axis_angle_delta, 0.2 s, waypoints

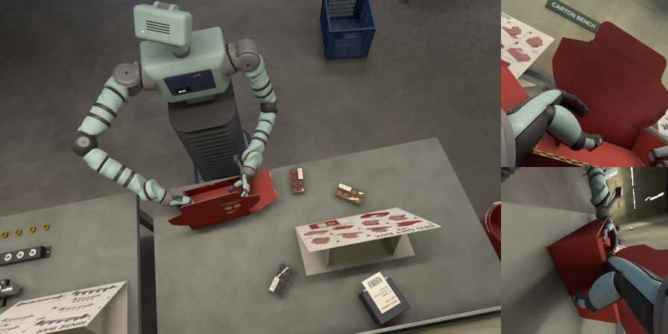R 542 -119 825, 46 10 -88, -7 99 7, 13, tips 12 28 103, 18 54 104, 4 53 104. L 528 68 861, 47 -86 -19, -87 -41 -26, 43, tips 13 -12 105, 18 -66 106, 4 -68 105. Base. Camera 1011 179 2096, -44 -1 -90, 17 98 -9

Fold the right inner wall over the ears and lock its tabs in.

right position: 0.0 0.0 0.0; rotation: -0.20 0.98 0.00 0.1; gripper: 1.2; thumb: 0.1 0.6 0.1; index: 0.0 0.4 0.2; middle: 0.0 0.2 0.2
left position: 0.0 0.0 0.2; rotation: -0.99 -0.07 0.16 1.1; gripper: 4.2; thumb: -0.1 -0.1 0.0; index: 0.0 0.0 0.0; middle: -0.1 0.2 0.0
base: 0.0 0.0 0.0
